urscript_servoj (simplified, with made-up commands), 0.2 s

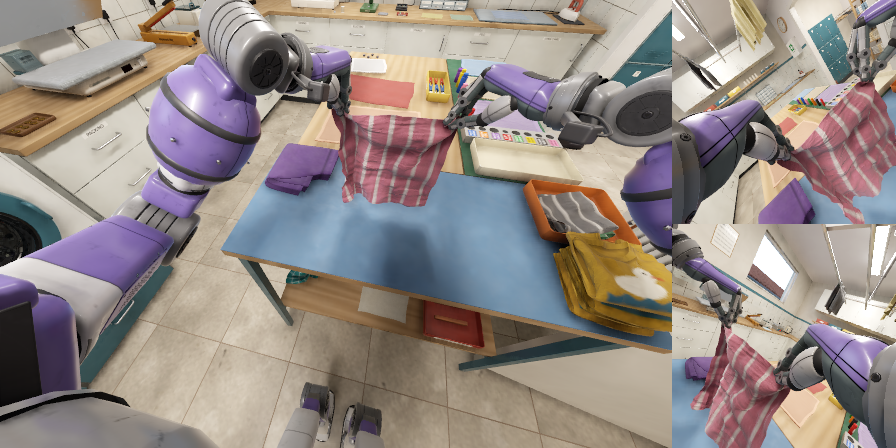R joints 65 50 -34 110 74 -46 7, 548 -111 288, 33 47 -82, 67 49 55, 0, tips 15 43 124, 23 50 126, 4 50 125, -13 47 122. L joints 64 29 -26 119 33 -83 25, 550 97 288, 40 -14 -91, -85 32 -42, 0, tips 12 -44 125, 22 -48 125, 1 -51 127, -13 -47 122. Torso joints 496. Base. Camera 121 15 501, 58 13 -80, 21 -98 0
right: servoj([1.1385, 0.8686, -0.5981, 1.9220, 1.2859, -0.8035, 0.1162])
right: rq_move(255)
right: set_thumb([0.015, 0.043, 0.124])
right: set_index([0.023, 0.050, 0.126])
right: set_middle([0.004, 0.050, 0.125])
right: set_ring([-0.013, 0.047, 0.122])
left: servoj([1.1165, 0.5019, -0.4605, 2.0845, 0.5779, -1.4495, 0.4301])
left: rq_move(255)
left: set_thumb([0.012, -0.044, 0.125])
left: set_index([0.022, -0.048, 0.125])
left: set_middle([0.001, -0.051, 0.127])
left: set_ring([-0.013, -0.047, 0.122])
set_torso([0.496])
set_base([0.000, 0.000, 0.0000])

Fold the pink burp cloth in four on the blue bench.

right: servoj([1.1362, 0.8713, -0.5961, 1.9213, 1.2906, -0.8012, 0.1127])
right: set_thumb([0.019, 0.068, 0.112])
right: set_index([0.019, 0.033, 0.118])
right: set_middle([0.005, 0.042, 0.121])
right: set_ring([-0.013, 0.048, 0.122])
left: servoj([1.1190, 0.4992, -0.4638, 2.0842, 0.5744, -1.4522, 0.4314])
left: rq_move(254)
left: set_thumb([0.018, -0.073, 0.112])
left: set_index([0.019, -0.032, 0.117])
left: set_middle([0.004, -0.039, 0.121])
set_base([0.018, -0.032, -0.0015])
